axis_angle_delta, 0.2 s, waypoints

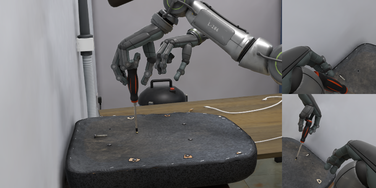R 829 -82 374, 27 41 -87, 70 54 47, 44, tips 18 24 148, 28 86 149, 8 86 149, -12 48 79, -26 47 71. L 903 181 408, 8 3 -100, -100 -5 -8, 35, tips 18 -29 148, 28 -82 149, 7 -82 149, -12 -48 77, -25 -47 68. Camera 677 1450 672, 16 -96 -23, -99 -15 -4

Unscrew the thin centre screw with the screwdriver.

right position: 0.0 0.0 0.0; rotation: 0.76 0.63 0.18 0.4; gripper: 4.4; thumb: 0.0 0.0 0.0; middle: 0.0 0.1 -0.1; ring: 0.0 0.0 -0.1; little: 0.0 0.0 0.0
left position: 0.9 -0.4 0.3; rotation: 0.01 -0.02 -1.00 25.0; gripper: 3.5; thumb: 0.0 0.0 0.0; index: 0.0 0.0 0.0; middle: 0.0 0.0 0.0; ring: 0.0 0.0 0.2; little: 0.0 0.0 0.2
